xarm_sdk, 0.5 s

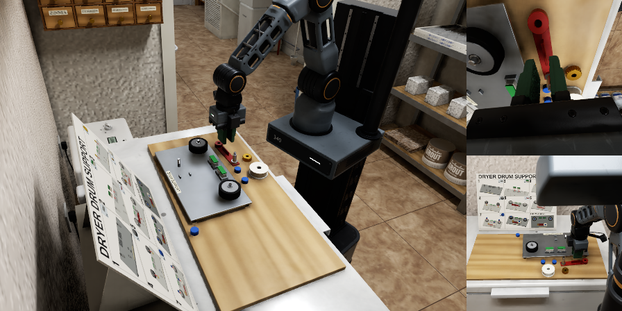R 437 -46 73, 0 0 -100, -98 20 0, 16. Camera 1056 629 657, -57 -58 -58, -74 67 6
arm.set_servo_cartesian([436.7, -45.9, 73.2, -179.8, -0.1, -101.6])
arm.set_gripper_position(149)

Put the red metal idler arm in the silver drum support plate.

arm.set_servo_cartesian([435.8, -45.6, 34.6, -179.8, -0.1, -101.7])
